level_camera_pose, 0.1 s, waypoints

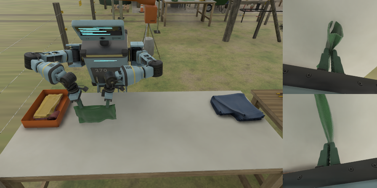R -390 757 912, 18 98 1, 9 -1 -100, 4. L -218 760 924, -18 98 -3, 9 -1 -100, 8. Base. Camera 931, 1 58 81, 100 -1 0
R403689478518598501509499400004 L446690481482598497509499400008 B500500500

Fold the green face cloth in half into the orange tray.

R402683481518598499499499400003 L445684479481598500499500400008
